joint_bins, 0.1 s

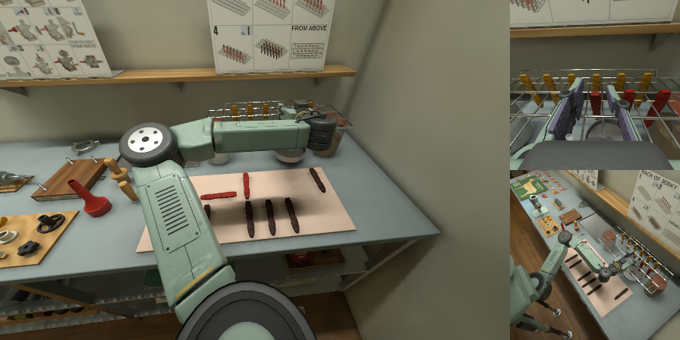R joints -33 106 82 121 150 91 90, 816 -189 215, 98 5 -20, 4 -100 -4, 38. Torso joints 561. Base. Head -6 43. Camera 239 -9 475, 73 -8 -68, -11 -99 0

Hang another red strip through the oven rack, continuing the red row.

124 128 112 133 104 137 135 80 129 128 128 128 128 128
